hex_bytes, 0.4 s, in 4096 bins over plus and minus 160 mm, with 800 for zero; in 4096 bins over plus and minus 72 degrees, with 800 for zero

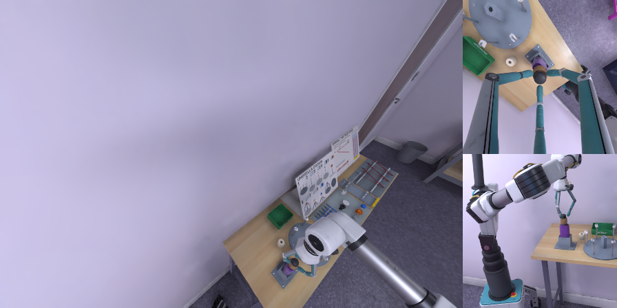R 263 769 164, -1 100 0, -55 0 -83, 35, tips 0 -24 199, 21 12 199, -22 12 200. Base. Camera 968, 0 68 73, 100 1 0

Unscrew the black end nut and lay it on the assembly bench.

7FE8027FE803801CFCCC1800800800800800800800800800800800800
